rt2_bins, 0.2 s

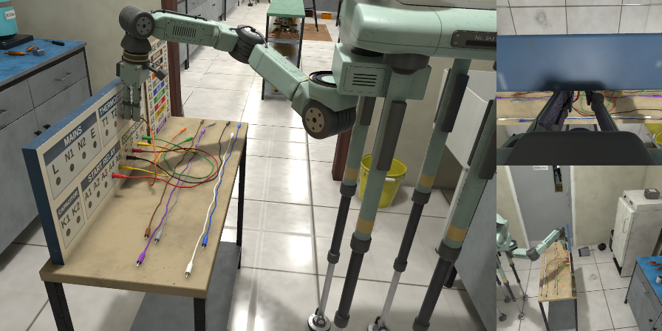R 766 18 985, 13 0 -99, -2 -100 0, 18. Base. Camera 363 1019 1410, 6 -87 -49, -99 -10 4

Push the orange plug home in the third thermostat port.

0 123 127 127 128 127 129 201 128 128 128
